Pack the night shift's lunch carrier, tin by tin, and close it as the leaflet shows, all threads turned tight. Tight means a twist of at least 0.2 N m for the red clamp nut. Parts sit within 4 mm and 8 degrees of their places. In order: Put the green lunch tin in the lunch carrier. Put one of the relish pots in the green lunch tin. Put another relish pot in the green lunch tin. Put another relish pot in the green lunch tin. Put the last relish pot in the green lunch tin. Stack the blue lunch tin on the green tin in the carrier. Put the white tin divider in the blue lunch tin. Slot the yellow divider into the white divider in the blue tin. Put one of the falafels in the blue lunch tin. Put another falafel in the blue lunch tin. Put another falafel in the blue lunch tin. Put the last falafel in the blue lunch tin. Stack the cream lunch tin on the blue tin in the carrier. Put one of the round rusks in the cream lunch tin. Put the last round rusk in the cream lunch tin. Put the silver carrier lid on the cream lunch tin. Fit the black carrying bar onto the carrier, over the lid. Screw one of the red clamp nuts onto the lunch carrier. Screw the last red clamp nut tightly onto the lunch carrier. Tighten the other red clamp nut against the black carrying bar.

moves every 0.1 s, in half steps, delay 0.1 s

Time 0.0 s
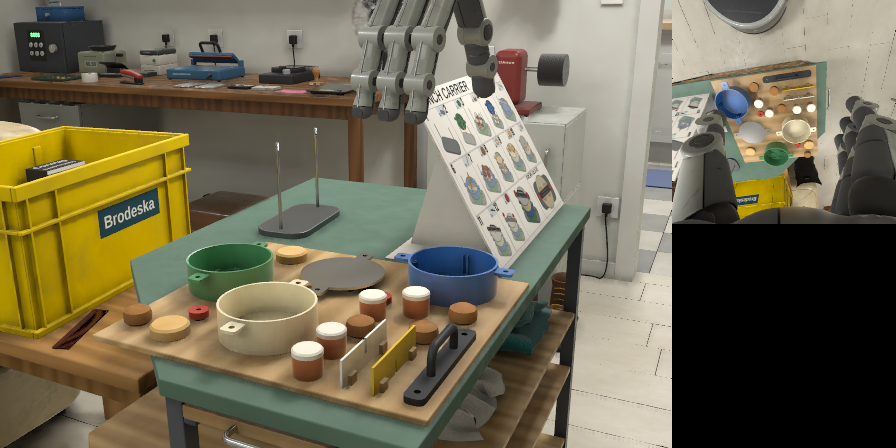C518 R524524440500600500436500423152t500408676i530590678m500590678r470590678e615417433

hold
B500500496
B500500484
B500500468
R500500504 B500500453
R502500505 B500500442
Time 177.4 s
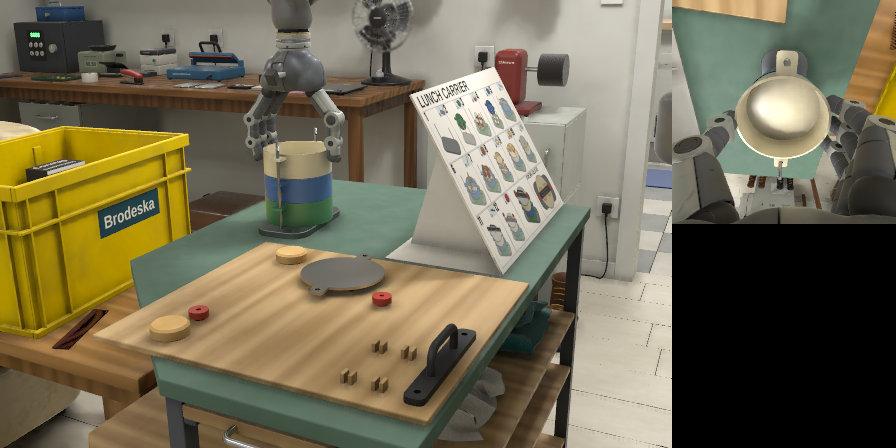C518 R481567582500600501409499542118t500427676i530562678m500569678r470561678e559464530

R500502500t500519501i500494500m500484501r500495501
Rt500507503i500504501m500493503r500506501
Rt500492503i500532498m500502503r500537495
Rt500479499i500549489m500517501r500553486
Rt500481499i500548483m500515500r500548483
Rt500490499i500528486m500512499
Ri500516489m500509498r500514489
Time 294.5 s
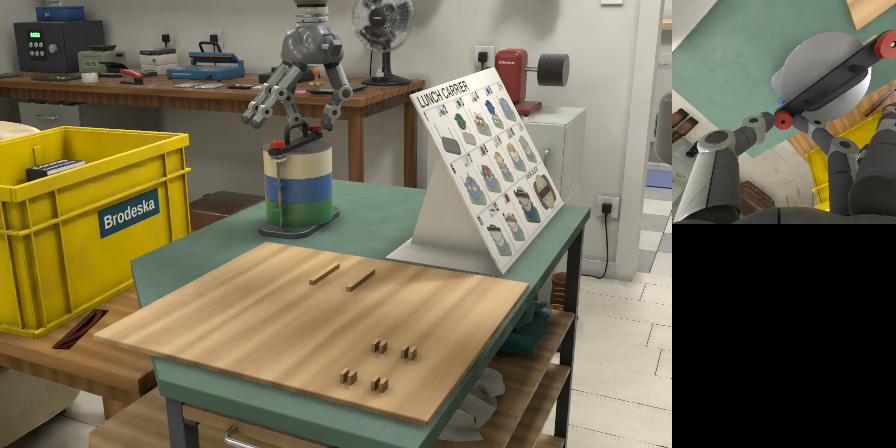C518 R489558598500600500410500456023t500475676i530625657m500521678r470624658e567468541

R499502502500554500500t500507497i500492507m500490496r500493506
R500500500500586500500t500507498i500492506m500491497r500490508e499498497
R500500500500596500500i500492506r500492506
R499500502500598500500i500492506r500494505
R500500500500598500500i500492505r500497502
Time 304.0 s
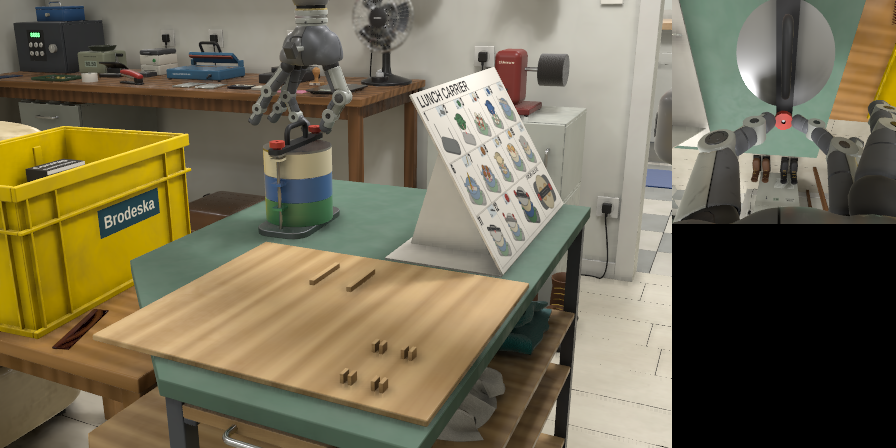C518 R489558598500600500421500561020t500477675i530610668m500520678r470608670e564467538

R502500501500602500500i500492505
R502500501500596500500t500506499i500494504m500490497r500498501e501498496
R502498501500532500500t500502500i500499500m500496499r500499501
R502496501500450500500t500499500i500504497m500501500r500501499
R500498500500406500500t500498500m500502500
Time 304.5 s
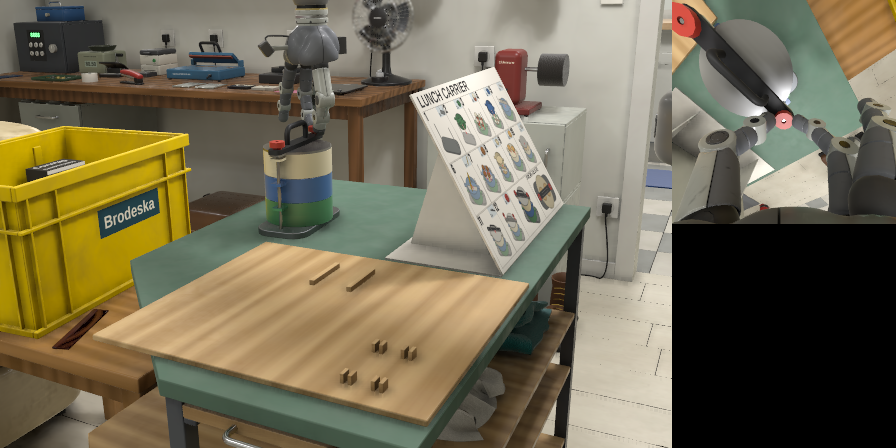C518 R489558599500600500451500587022t500476676i530604671m500521678r470605672e564467538

R500498500500398500500t500497500m500503500
R498500499500398500500t500497500i500502499m500503500
R499500497500398500500t500497499r500505497
R501500498500398500500t500503500i500517488m500496500r500520485
R500500500500400500500t500505500m500495500r500521484
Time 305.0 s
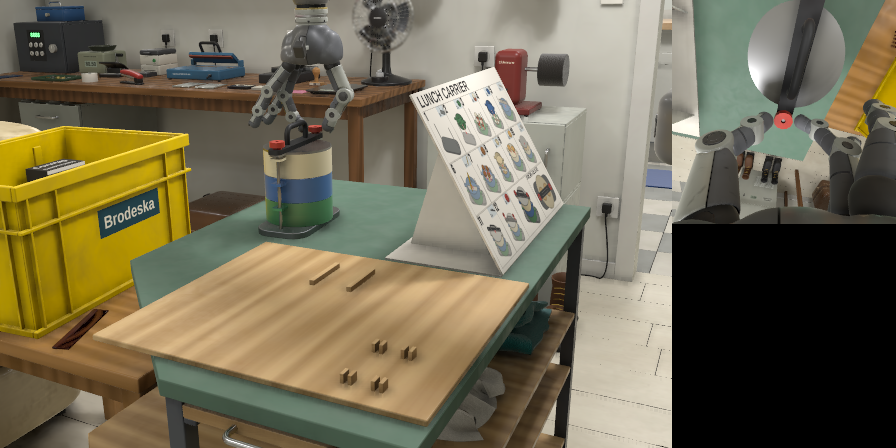C518 R489558598500600500400500508028t500473675i530611667m500524678r470608670e566468540

R501500498500402500500t500504500m500495500
R501502498500426500500t500499500m500499499
R500502500500466500500t500502499i500499500m500495498r500502498
R499504502500514500500t500505498i500495504m500491496r500497503
R499502502500562500500t500507498i500493506m500488496r500492507
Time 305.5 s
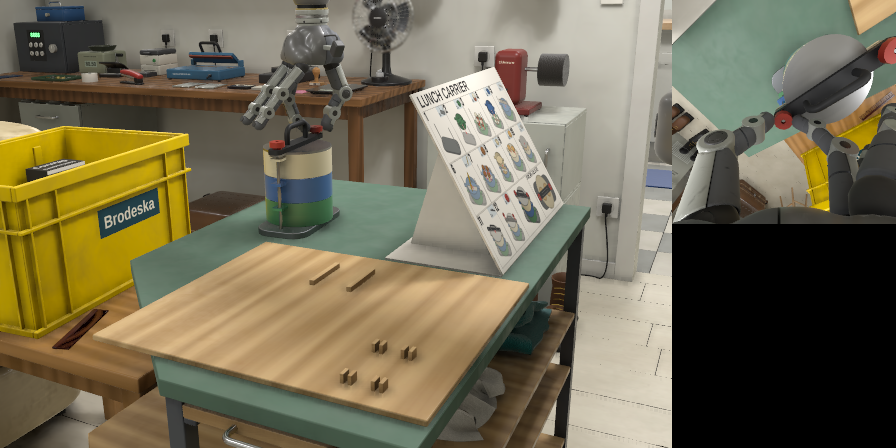C518 R489558598500600500408500462022t500475675i530622659m500520677r470622659e567468541

R500500500500590500500i500492506m500490497r500490508
R500500500500598500500i500492506m500490497r500491507
R500500500500598500500i500492506r500492506
R501500503500598500500t500506498i500492505r500494504e497500497
R502500501500600500500i500492505
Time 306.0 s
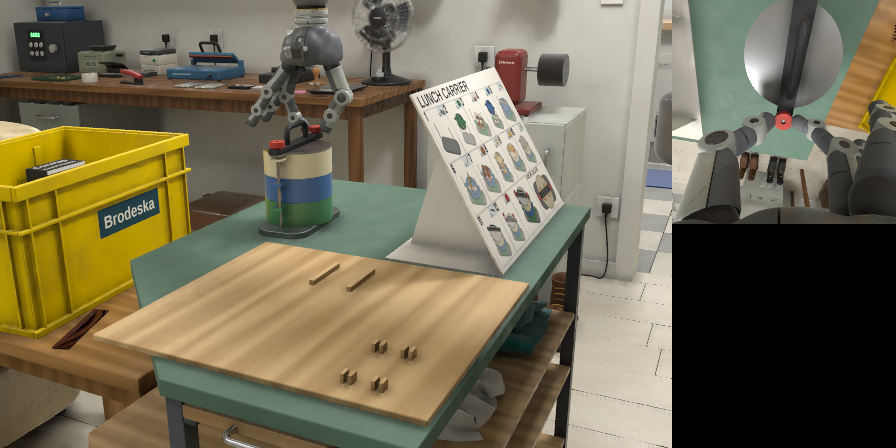C518 R489558598500600500413500549020t500476675i530611668m500520677r470611669e565468539

R502500501500600500500i500492505
R502500501500600500500i500492505r500496502
R502500501500582500500t500504499i500495503m500492498r500497502
R502498501500506500500t500501500i500501499m500498500r500500501
R500496500500432500500t500499500i500505497m500501500r500502499
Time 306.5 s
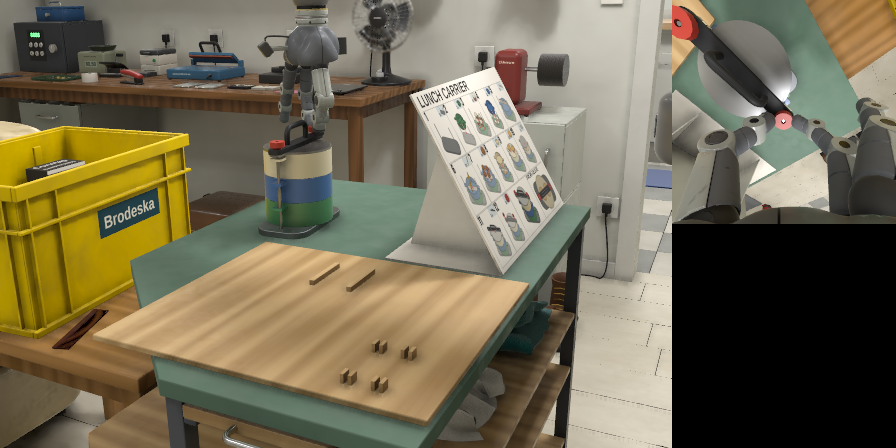C518 R489558599500600500462500592021t500476675i530601673m500520678r470606671e563467537

R501496498500402500500t500498500m500502500
R499498497500398500500t500496500m500503500r500501499
R498500499500400500500r500505497
R500500500500402500500t500498500
R503500499500402500500t500504500i500519486m500495500r500520485
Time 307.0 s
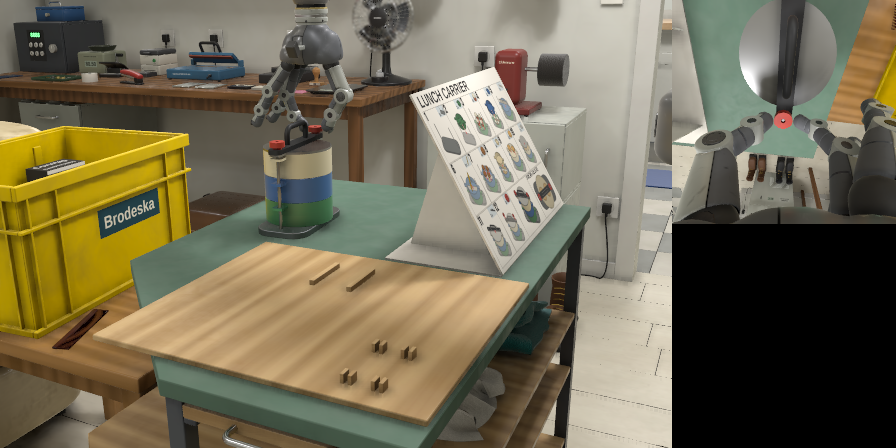C518 R489558599500600500403500523028t500472676i530606671m500524678r470607671e565467539

R501500498500402500500
R498500499500404500500m500499500
R500502500500434500500t500499500m500498499
R500504500500474500500t500502499i500501499m500495498r500501499
R500502500500524500500t500505498i500496503m500490497r500496503e500504504
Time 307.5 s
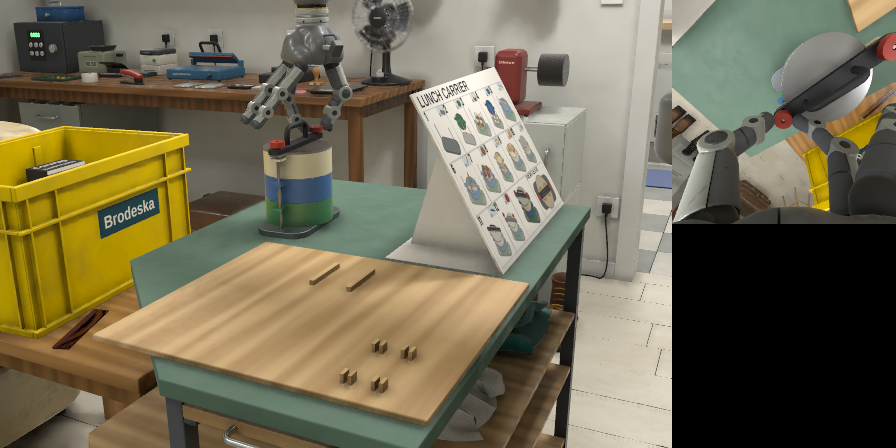C518 R489558598500600500410500456023t500475676i530624657m500521678r470624657e567468541

R500502500500570500500t500507498i500492507m500488496r500493506
R502500501500594500500t500507498r500492506
R500500500500598500500i500492506r500492506
R500500500500598500500i500492506r500492506
R502500501500600500500i500492506r500492505
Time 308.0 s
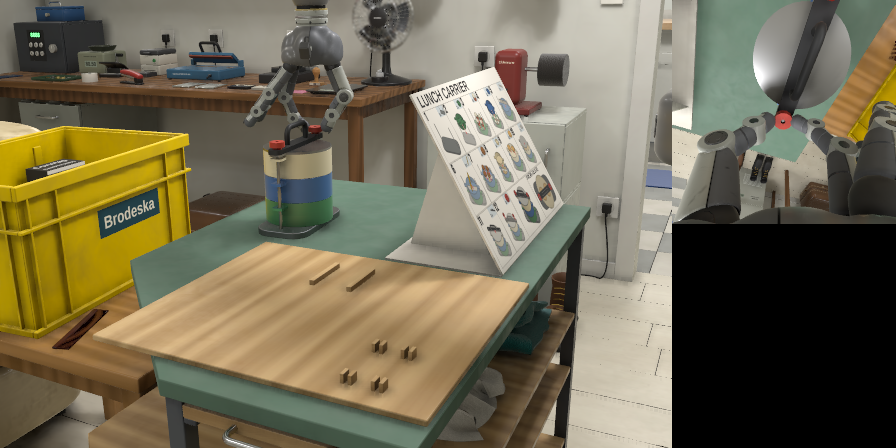C518 R489558598500600500407500536020t500476675i530614666m500520678r470614666e565468539

R502500501500600500500i500492505r500492505
R502500501500600500500r500492505
R502500501499600502500i500497502r500492505
R502500501499570502500t500504499m500493498r500496502
R501498498500490500500t500501500i500502499m500499500r500503498
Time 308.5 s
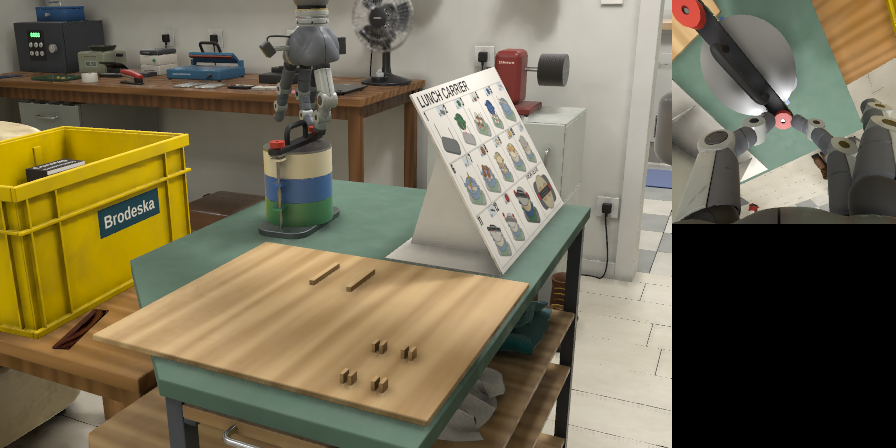C518 R489558599499600500467500595020t500476675i530607671m500520678r470602673e563467537

R501496498500424500500t500499500m500501500
R501496498500400500500t500497500i500501499m500502500r500505497
R500498500500398500500t500496500m500503500e512506515
R498500499500398500500m500502499
R500500500500400500500t500499500
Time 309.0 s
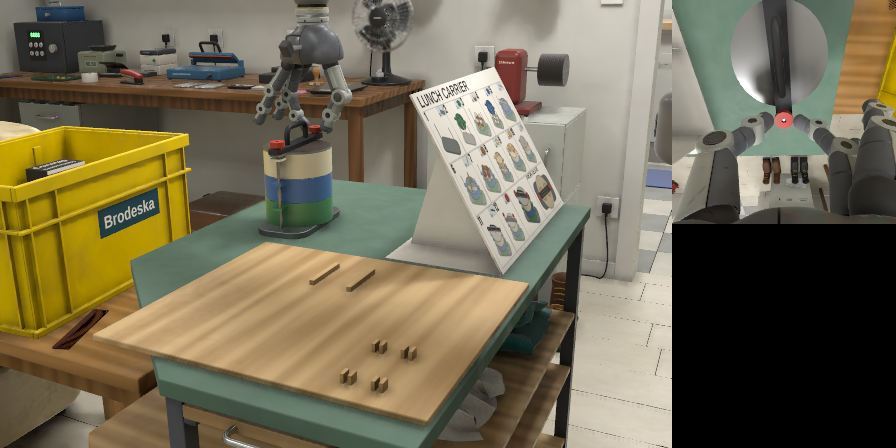C518 R489558598499600499407500537027t500473675i530608670m500524678r470607670e566467539

R501500498500404500500t500504500i500517487m500495500r500517487
R499500497501404498500m500496500
R500500500501408498500
R500502500500440500500t500499500m500499500
R500504500500484500500t500502499i500500499m500495498r500500501
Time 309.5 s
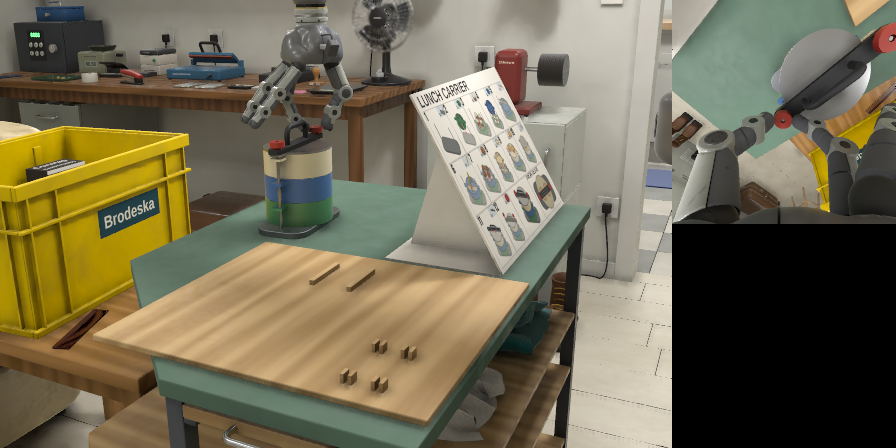C518 R489558598500600500410500457023t500475676i530624657m500521678r470624657e567468541

R500504500500536500500t500505498i500495504m500491497r500496504
R500502500500576500500t500507498i500492506m500489496r500493506
R502500501500594500500i500492506r500491507
R502500501500598500500i500492506r500491507
R500500500500598500500i500492505r500495504e497498497
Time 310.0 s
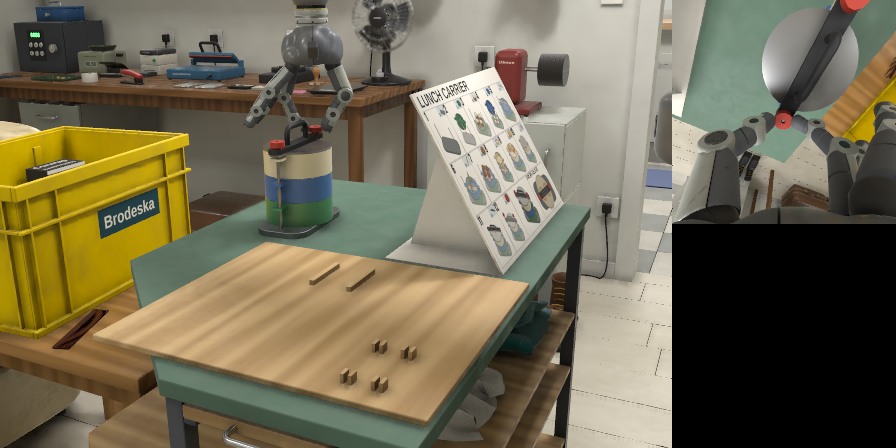C518 R489558598500600500402500521020t500476675i530615664m500520677r470611668e565468539

R502500501500600500500i500492505
R502502501500600500500i500492505r500499501
R502500501500600500500i500492505
R502500501500602500500i500492504r500499501
R502500501500578500500i500492504
